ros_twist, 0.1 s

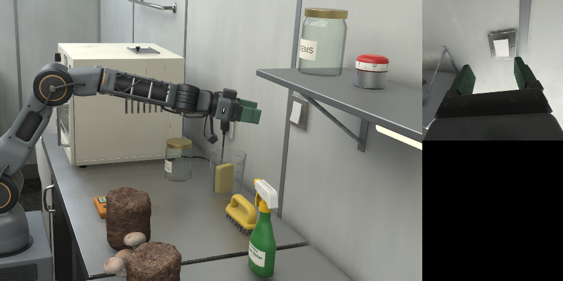R 714 -153 1245, 93 -33 -16, 34 94 -1, 77. Camera 62 -1427 1596, 37 88 -29, 93 -37 5

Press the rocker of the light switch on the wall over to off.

twist: {linear: {x: 0.000, y: 0.000, z: 0.000}, angular: {x: 0.00, y: 0.00, z: 0.00}}
gripper: {position: 0.094}
